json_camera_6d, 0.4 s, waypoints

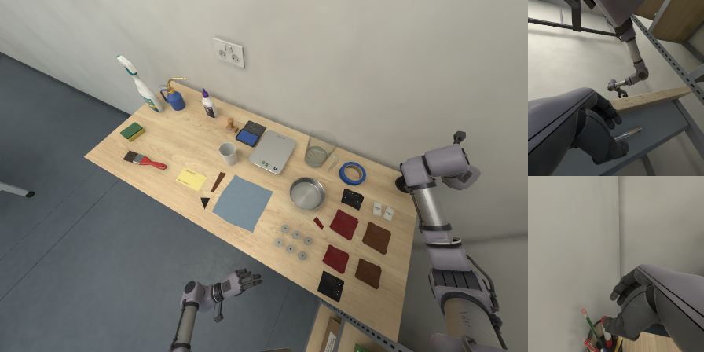R 638 -22 613, 34 -10 94, 84 48 -25, 30, tips 15 24 124, 22 69 126, 5 69 125, -11 40 67, -27 37 59. L -29 429 716, 88 -1 48, -35 67 65, 29, tips 15 -25 124, 22 -69 126, 5 -69 125, -11 -40 66, -27 -37 59. Base. Camera 895, 0 -44 -90
{"right": {"position": [0.638, -0.022, 0.613], "rotation": [0.425, -0.871, -0.245, 0.840, 0.480, -0.252], "gripper": 0.030, "thumb": [0.015, 0.024, 0.124], "index": [0.022, 0.069, 0.126], "middle": [0.005, 0.069, 0.125], "ring": [-0.011, 0.040, 0.067], "little": [-0.027, 0.037, 0.059]}, "left": {"position": [-0.029, 0.429, 0.716], "rotation": [0.328, 0.741, -0.586, -0.349, 0.671, 0.654], "gripper": 0.029, "thumb": [0.015, -0.025, 0.124], "index": [0.022, -0.069, 0.126], "middle": [0.005, -0.069, 0.125], "ring": [-0.011, -0.040, 0.066], "little": [-0.027, -0.037, 0.059]}, "base": [0.000, 0.000, 0.000]}

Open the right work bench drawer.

{"right": {"position": [0.637, -0.017, 0.616], "rotation": [0.476, -0.850, -0.226, 0.813, 0.523, -0.256], "gripper": 0.030, "thumb": [0.015, 0.025, 0.124], "index": [0.023, 0.070, 0.126], "middle": [0.005, 0.069, 0.125], "ring": [-0.011, 0.040, 0.067], "little": [-0.027, 0.037, 0.059]}, "left": {"position": [0.010, 0.407, 0.736], "rotation": [0.398, 0.677, -0.620, -0.196, 0.722, 0.663], "gripper": 0.030, "thumb": [0.015, -0.025, 0.124], "index": [0.023, -0.070, 0.126], "middle": [0.005, -0.069, 0.125], "ring": [-0.011, -0.040, 0.066], "little": [-0.027, -0.037, 0.059]}, "base": [0.000, 0.000, 0.000]}
